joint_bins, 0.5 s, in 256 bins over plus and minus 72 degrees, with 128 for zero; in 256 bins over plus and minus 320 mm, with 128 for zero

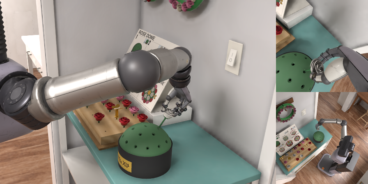R joints 133 52 43 94 -67 -63 47, 513 -213 1039, -37 29 -88, 88 -20 -43, 35, tips 13 14 104, 20 61 105, 5 62 105, -8 36 47. Torso joints 800. Base. Camera -210 -841 1503, 62 68 -39, 75 -67 3

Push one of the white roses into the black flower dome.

127 129 126 131 126 131 131 63 128 128 128 128 128 128 128 128 128 128 128 128 128 128 128 128
